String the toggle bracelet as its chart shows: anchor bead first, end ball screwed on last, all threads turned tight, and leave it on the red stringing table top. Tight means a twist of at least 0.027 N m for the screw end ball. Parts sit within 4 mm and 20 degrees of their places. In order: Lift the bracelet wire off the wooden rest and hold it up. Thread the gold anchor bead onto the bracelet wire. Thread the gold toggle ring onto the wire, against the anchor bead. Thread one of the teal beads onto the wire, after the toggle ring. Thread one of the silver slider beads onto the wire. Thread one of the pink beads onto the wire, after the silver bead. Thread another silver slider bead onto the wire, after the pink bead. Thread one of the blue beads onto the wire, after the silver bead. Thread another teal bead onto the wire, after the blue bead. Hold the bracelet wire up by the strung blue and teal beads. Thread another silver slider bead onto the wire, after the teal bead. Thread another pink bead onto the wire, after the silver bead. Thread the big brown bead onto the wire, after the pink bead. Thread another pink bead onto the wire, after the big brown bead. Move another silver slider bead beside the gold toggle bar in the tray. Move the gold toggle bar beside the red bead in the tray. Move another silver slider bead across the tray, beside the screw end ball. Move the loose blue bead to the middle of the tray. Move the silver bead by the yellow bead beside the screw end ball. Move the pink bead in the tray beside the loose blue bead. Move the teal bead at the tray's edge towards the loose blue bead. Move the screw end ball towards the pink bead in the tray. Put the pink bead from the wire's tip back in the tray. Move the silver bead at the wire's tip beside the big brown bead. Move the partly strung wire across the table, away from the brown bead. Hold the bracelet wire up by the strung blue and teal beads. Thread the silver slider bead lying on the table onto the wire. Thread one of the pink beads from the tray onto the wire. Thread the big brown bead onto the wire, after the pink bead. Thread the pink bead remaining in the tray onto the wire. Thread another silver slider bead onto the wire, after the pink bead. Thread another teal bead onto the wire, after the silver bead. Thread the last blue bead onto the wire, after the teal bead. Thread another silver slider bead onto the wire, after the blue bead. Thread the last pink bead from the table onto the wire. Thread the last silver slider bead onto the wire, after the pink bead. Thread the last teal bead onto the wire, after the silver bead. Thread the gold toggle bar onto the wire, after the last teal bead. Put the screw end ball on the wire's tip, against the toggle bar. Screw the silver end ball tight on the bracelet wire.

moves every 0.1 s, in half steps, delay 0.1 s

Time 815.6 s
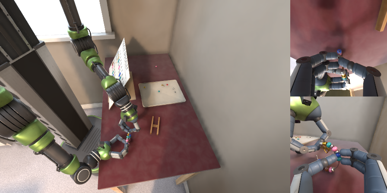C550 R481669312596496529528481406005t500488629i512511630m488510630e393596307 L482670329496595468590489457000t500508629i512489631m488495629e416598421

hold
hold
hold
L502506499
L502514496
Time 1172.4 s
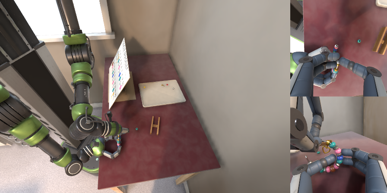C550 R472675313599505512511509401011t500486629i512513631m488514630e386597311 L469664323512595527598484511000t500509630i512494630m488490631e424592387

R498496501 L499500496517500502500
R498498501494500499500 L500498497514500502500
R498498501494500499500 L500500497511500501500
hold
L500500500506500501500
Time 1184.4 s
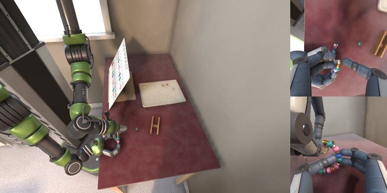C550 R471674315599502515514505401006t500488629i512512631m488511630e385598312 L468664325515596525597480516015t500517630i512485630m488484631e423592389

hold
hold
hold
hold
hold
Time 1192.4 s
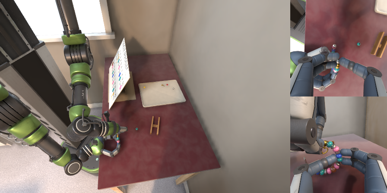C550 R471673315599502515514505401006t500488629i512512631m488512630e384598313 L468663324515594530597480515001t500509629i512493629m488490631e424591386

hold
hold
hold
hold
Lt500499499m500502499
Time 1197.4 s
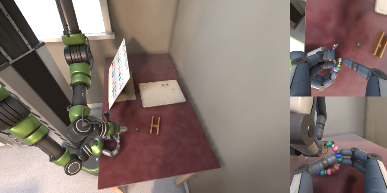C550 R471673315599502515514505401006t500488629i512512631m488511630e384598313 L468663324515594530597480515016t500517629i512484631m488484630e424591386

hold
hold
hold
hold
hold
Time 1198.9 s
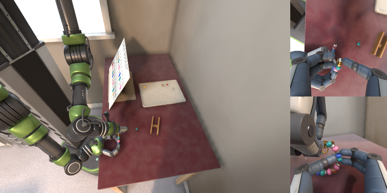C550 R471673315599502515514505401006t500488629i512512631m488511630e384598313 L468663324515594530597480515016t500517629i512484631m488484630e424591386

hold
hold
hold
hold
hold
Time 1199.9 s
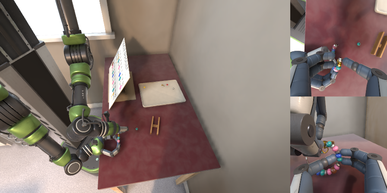C550 R471673315599502515514505401006t500488629i512512631m488511630e384598313 L468663324515594530597480515016t500517629i512484631m488484630e424591386

hold
hold
hold
hold
hold
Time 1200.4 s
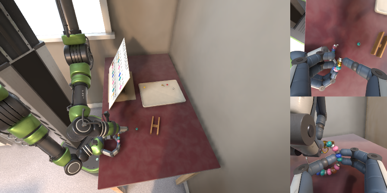C550 R471673315599502515514505401006t500488629i512512631m488511630e384598313 L468663324515594530597480515016t500517629i512484631m488484630e424591386

hold
hold
hold
hold
hold
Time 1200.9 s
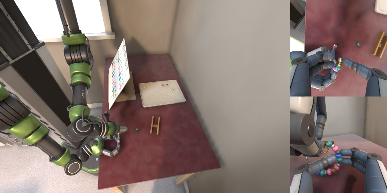C550 R471673315599502515514505401006t500488629i512512631m488511630e384598313 L468663324515594530597480515016t500517629i512484631m488484630e424591386

hold
hold
hold
hold
hold
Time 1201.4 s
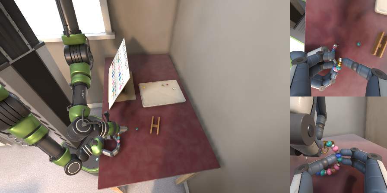C550 R471673315599502515514505401006t500488629i512512631m488511630e384598313 L468663324515594530597480515016t500517629i512484631m488484630e424591386

hold
hold
hold
hold
hold
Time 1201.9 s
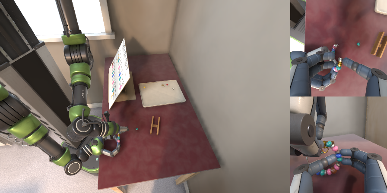C550 R471673315599502515514505401006t500488629i512512631m488511630e384598313 L468663324515594530597480515016t500517629i512484631m488484630e424591386

hold
hold
hold
hold
hold
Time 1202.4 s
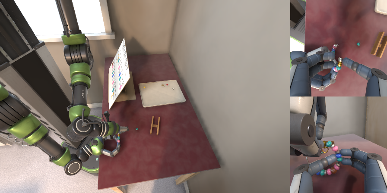C550 R471673315599502515514505401006t500488629i512512631m488511630e384598313 L468663324515594530597480515016t500517629i512484631m488484630e424591386

hold
hold
hold
hold
hold
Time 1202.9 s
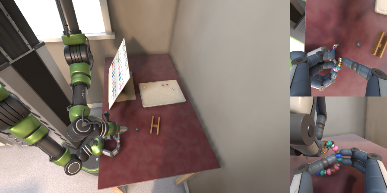C550 R471673315599502515514505401006t500488629i512512631m488511630e384598313 L468663324515594530597480515016t500517629i512484631m488484630e424591386

hold
hold
hold
hold
hold
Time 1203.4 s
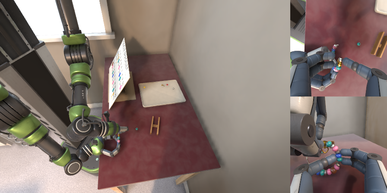C550 R471673315599502515514505401006t500488629i512512631m488511630e384598313 L468663324515594530597480515016t500517629i512484631m488484630e424591386

hold
hold
hold
hold
hold
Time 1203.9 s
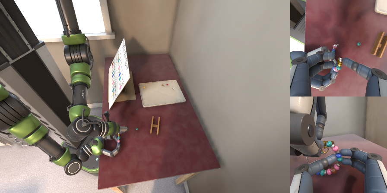C550 R471673315599502515514505401006t500488629i512512631m488511630e384598313 L468663324515594530597480515016t500517629i512484631m488484630e424591386

hold
hold
hold
Ri500495497m500498499
hold
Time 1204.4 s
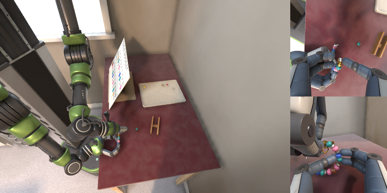C550 R471673315599502515514505401006t500488629i512512631m488511630e384598313 L468663324515594530597480515016t500517629i512484631m488484630e424591386

hold
hold
hold
hold
hold
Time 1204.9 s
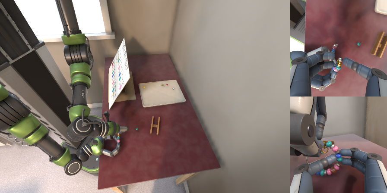C550 R471673315599502515514505401006t500488629i512511630m488511630e384598313 L468663324515594530597480515016t500517629i512484631m488484630e424591386

hold
hold
hold
hold
hold
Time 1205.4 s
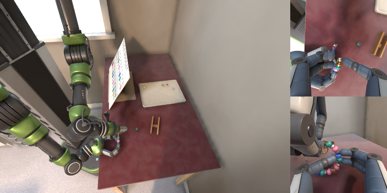C550 R471673315599502515514505401006t500488629i512511630m488511630e384598313 L468663324515594530597480515016t500517629i512484631m488484630e424591386

hold
hold
hold
hold
hold
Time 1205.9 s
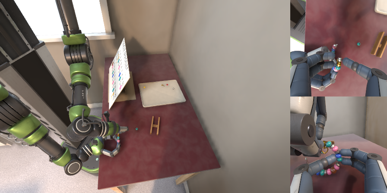C550 R471673315599502515514505401006t500488629i512511630m488511630e384598313 L468663324515594530597480515016t500517629i512484631m488484630e424591386

hold
hold
hold
Ri500497498
hold
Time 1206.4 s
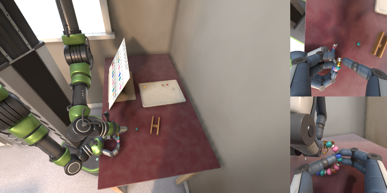C550 R471673315599502515514505401006t500488629i512511630m488511630e384598313 L468663324515594530597480515016t500517629i512484631m488484630e424591386

hold
hold
hold
hold
hold
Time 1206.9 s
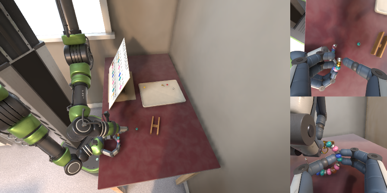C550 R471673315599502515514505401006t500488629i512511630m488511630e384598313 L468663324515594530597480515016t500517629i512484631m488484630e424591386

hold
hold
hold
hold
hold
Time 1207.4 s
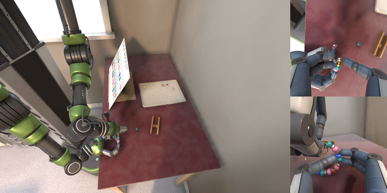C550 R471673315599502515514505401006t500488629i512511630m488511630e384598313 L468663324515594530597480515016t500517629i512484631m488484630e424591386

hold
hold
hold
hold
hold
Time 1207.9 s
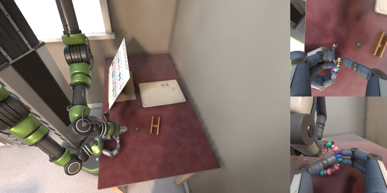C550 R471673315599502515514505401006t500488629i512511630m488511630e384598313 L468663324515594530597480515016t500517629i512484631m488484630e424591386

hold
hold
hold
hold
hold
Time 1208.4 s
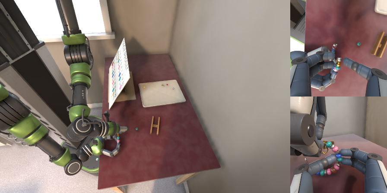C550 R471673315599502515514505401006t500488629i512511630m488511630e384598313 L468663324515594530597480515016t500517629i512484631m488484630e424591386

hold
hold
hold
hold
hold
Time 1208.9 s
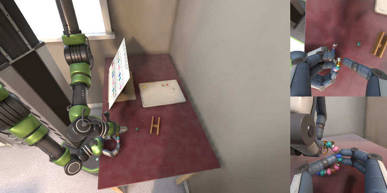C550 R471673315599502515514505401006t500488629i512511630m488511630e384598313 L468663324515594530597480515016t500517629i512484631m488484630e424591386

hold
hold
Ri500497500
hold
hold
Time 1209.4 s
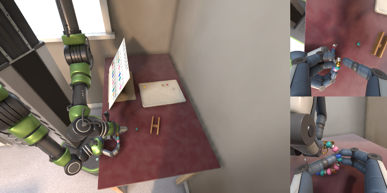C550 R471673315599502515514505401006t500488629i512512630m488511630e384598313 L468663324515594530597480515016t500517629i512484631m488484630e424591386

hold
hold
hold
hold
hold
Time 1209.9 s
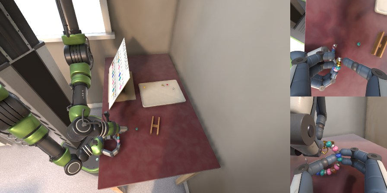C550 R471673315599502515514505401006t500488629i512512631m488511630e384598313 L468663324515594530597480515016t500517629i512484631m488484630e424591386

hold
hold
hold
hold
hold
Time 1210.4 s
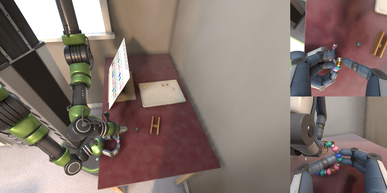C550 R471673315599502515514505401006t500488629i512512631m488511630e384598313 L468663324515594530597480515016t500517629i512484631m488484630e424591386

Ri500496498
hold
hold
hold
hold
